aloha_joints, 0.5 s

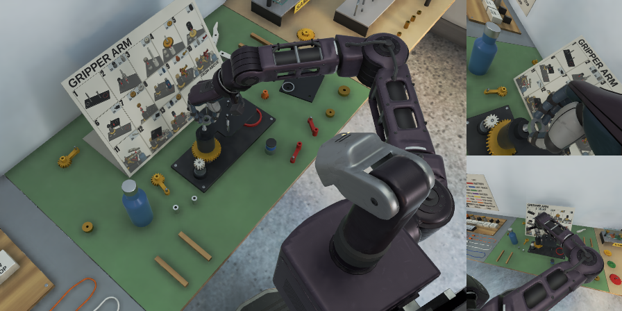R joints 95 34 -94 101 80 -53 22, 522 2 191, 0 0 -100, 64 77 0, 17, tips 12 18 105, 20 48 106, 5 47 105, -9 36 47, -18 35 43. Torso joints 609. Base. Camera -52 250 1022, 46 -26 -85, -50 -87 0
[1.650, 0.587, -1.646, 1.767, 1.402, -0.918, 0.386, 0.21, 0.012, 0.018, 0.105, 0.020, 0.048, 0.106, 0.005, 0.047, 0.105, -0.009, 0.036, 0.047, -0.018, 0.035, 0.043, 0.609, 0.000, 0.000, 0.000]

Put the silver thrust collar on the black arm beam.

[1.621, 0.595, -1.627, 1.750, 1.425, -0.875, 0.363, 0.02, 0.014, 0.033, 0.101, 0.018, 0.040, 0.103, 0.005, 0.041, 0.102, -0.009, 0.035, 0.047, -0.018, 0.035, 0.043, 0.609, 0.000, 0.000, 0.000]
